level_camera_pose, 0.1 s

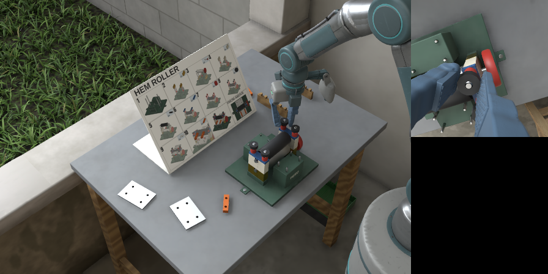R 224 1038 1076, 0 100 1, 99 0 13, 24. Base. Camera 1189, -2 72 70, 100 3 0
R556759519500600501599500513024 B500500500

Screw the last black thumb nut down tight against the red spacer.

R556759517500600500592501460000
